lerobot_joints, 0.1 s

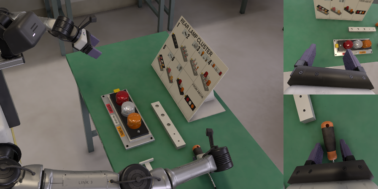R joints 72 18 -61 24 -82 79 -85, 728 -239 843, 8 57 -82, 99 -13 0, 50. L joints 82 76 -72 128 -115 64 44, 499 329 1062, 70 -17 -70, -23 -97 0, 79. Torso joints 274. Base. Camera 171 -854 1979, 30 65 -70, 91 -41 1
{"right_j1.pos": 72.2, "right_j2.pos": 18.5, "right_j3.pos": -61.1, "right_j4.pos": 24.2, "right_j5.pos": -82.3, "right_j6.pos": 78.6, "right_j7.pos": -85.1, "right_grip.pos": 53, "left_j1.pos": 82.1, "left_j2.pos": 76.4, "left_j3.pos": -71.7, "left_j4.pos": 128.4, "left_j5.pos": -114.8, "left_j6.pos": 64.0, "left_j7.pos": 43.7, "left_grip.pos": 84, "t1.pos": 274.1, "forward.pos": 0.0, "left.pos": 0.0, "turn_left.pos": 0.0}

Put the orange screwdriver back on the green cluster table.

{"right_j1.pos": 72.7, "right_j2.pos": 21.3, "right_j3.pos": -61.3, "right_j4.pos": 30.6, "right_j5.pos": -82.4, "right_j6.pos": 79.3, "right_j7.pos": -80.3, "right_grip.pos": 53, "left_j1.pos": 82.1, "left_j2.pos": 76.3, "left_j3.pos": -71.7, "left_j4.pos": 128.4, "left_j5.pos": -114.9, "left_j6.pos": 64.0, "left_j7.pos": 43.8, "left_grip.pos": 84, "t1.pos": 274.1, "forward.pos": 0.0, "left.pos": 0.2, "turn_left.pos": 0.0}
